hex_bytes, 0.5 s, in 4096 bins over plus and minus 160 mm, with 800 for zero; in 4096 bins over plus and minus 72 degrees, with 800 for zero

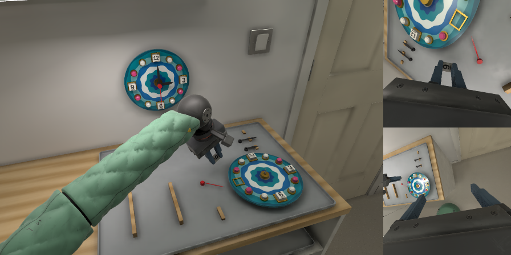R 539 232 586, -26 93 28, 94 17 30, 110. L 65 514 586, 31 93 22, -77 38 -52, 21. Camera 583, -1 57 82, 100 2 0

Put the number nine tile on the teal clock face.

800800800800800800000A847D38227EE8D7276FFF
